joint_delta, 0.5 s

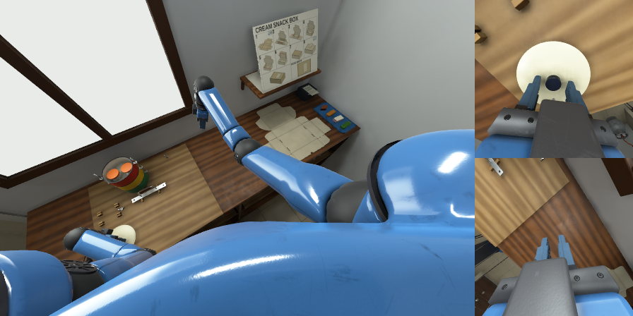R joints -18 47 61 10 -101 -58, 669 15 317, 6 20 -98, 98 -20 1, 20. L joints 60 7 77 0 -85 -83, 276 556 42, 0 0 -100, -40 -92 0, 52. Torso joints 825. Base. Camera 94 -17 933, 48 -13 -87, -25 -97 0

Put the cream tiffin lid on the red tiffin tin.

R500500499500500500500 L500503483500515500460 B500500500
